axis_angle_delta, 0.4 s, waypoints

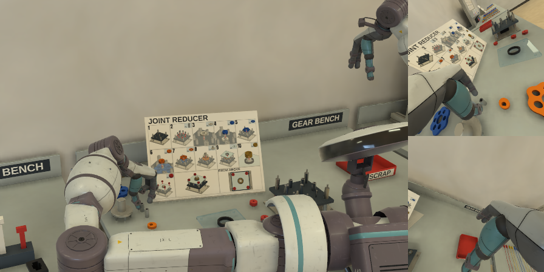R 719 -221 459, 0 0 -100, 100 0 0, 119, tips 21 -13 152, 30 130 154, 6 130 155. L 592 535 61, 3 -4 -100, -65 76 -5, 12, tips 21 -35 153, 23 -82 155, 9 -54 93. Base. Camera -960 575 959, 91 -14 -39, -14 -99 2

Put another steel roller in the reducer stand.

right position: 0.0 0.0 0.0
left position: 0.1 -0.8 -3.2; rotation: 0.03 0.26 0.97 0.5; gripper: 0.5; thumb: 0.0 -0.5 0.0; index: 0.0 0.4 0.0; middle: 0.0 0.0 0.0
base: 0.0 0.0 0.0
